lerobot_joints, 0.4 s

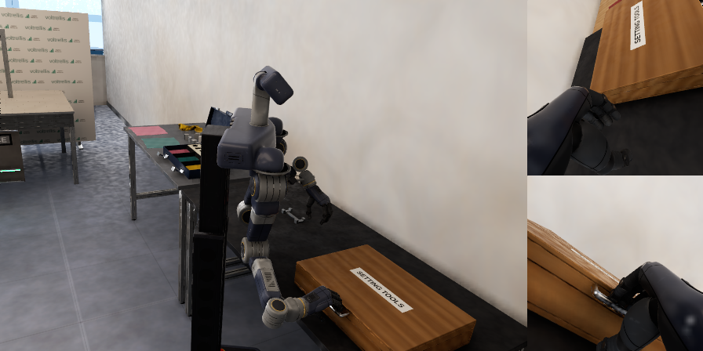R joints 72 -14 2 93 82 -105 -103, 321 -280 927, 63 39 -67, 58 35 74, 43, tips 9 -2 124, 21 56 126, 4 56 125, -13 56 122, -27 59 109. L joints 29 -11 -20 144 22 -105 -32, 294 152 1030, -1 -1 -100, -84 54 0, 44, tips 15 -17 125, 21 -76 125, 4 -76 125, -12 -77 122, -28 -79 109. Torso joints 687. Base. Camera 69 -1440 1799, 0 94 -35, 100 4 8
{"right_j1.pos": 72.2, "right_j2.pos": -13.6, "right_j3.pos": 2.5, "right_j4.pos": 92.7, "right_j5.pos": 82.1, "right_j6.pos": -104.6, "right_j7.pos": -102.5, "right_grip.pos": 45, "right_thumb_x.pos": 9.3, "right_thumb_y.pos": -2.1, "right_thumb_z.pos": 124.0, "right_index_x.pos": 20.8, "right_index_y.pos": 56.0, "right_index_z.pos": 125.5, "right_middle_x.pos": 4.0, "right_middle_y.pos": 55.6, "right_middle_z.pos": 125.2, "right_ring_x.pos": -12.8, "right_ring_y.pos": 56.3, "right_ring_z.pos": 121.7, "right_little_x.pos": -27.5, "right_little_y.pos": 58.7, "right_little_z.pos": 109.3, "left_j1.pos": 29.2, "left_j2.pos": -11.4, "left_j3.pos": -19.6, "left_j4.pos": 144.2, "left_j5.pos": 21.8, "left_j6.pos": -104.6, "left_j7.pos": -32.5, "left_grip.pos": 46, "left_thumb_x.pos": 14.7, "left_thumb_y.pos": -16.8, "left_thumb_z.pos": 124.7, "left_index_x.pos": 20.9, "left_index_y.pos": -76.2, "left_index_z.pos": 125.3, "left_middle_x.pos": 3.9, "left_middle_y.pos": -76.0, "left_middle_z.pos": 125.0, "left_ring_x.pos": -12.3, "left_ring_y.pos": -76.7, "left_ring_z.pos": 121.7, "left_little_x.pos": -27.8, "left_little_y.pos": -78.6, "left_little_z.pos": 109.4, "t1.pos": 686.6, "forward.pos": 0.0, "left.pos": 0.0, "turn_left.pos": 0.0}

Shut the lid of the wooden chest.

{"right_j1.pos": 72.1, "right_j2.pos": -13.8, "right_j3.pos": 2.7, "right_j4.pos": 94.7, "right_j5.pos": 82.5, "right_j6.pos": -104.9, "right_j7.pos": -100.7, "right_grip.pos": 45, "right_thumb_x.pos": 9.2, "right_thumb_y.pos": -2.4, "right_thumb_z.pos": 123.9, "right_index_x.pos": 20.9, "right_index_y.pos": 55.9, "right_index_z.pos": 125.3, "right_middle_x.pos": 3.9, "right_middle_y.pos": 55.8, "right_middle_z.pos": 125.4, "right_ring_x.pos": -12.8, "right_ring_y.pos": 55.8, "right_ring_z.pos": 121.6, "right_little_x.pos": -27.8, "right_little_y.pos": 57.9, "right_little_z.pos": 108.6, "left_j1.pos": 29.2, "left_j2.pos": -11.4, "left_j3.pos": -19.6, "left_j4.pos": 144.2, "left_j5.pos": 21.8, "left_j6.pos": -104.6, "left_j7.pos": -32.5, "left_grip.pos": 46, "left_thumb_x.pos": 14.4, "left_thumb_y.pos": -16.3, "left_thumb_z.pos": 124.7, "left_index_x.pos": 20.9, "left_index_y.pos": -76.3, "left_index_z.pos": 125.3, "left_middle_x.pos": 3.9, "left_middle_y.pos": -76.0, "left_middle_z.pos": 125.0, "left_ring_x.pos": -12.3, "left_ring_y.pos": -76.8, "left_ring_z.pos": 121.6, "left_little_x.pos": -27.9, "left_little_y.pos": -78.7, "left_little_z.pos": 109.3, "t1.pos": 686.6, "forward.pos": 0.0, "left.pos": 0.0, "turn_left.pos": 0.0}
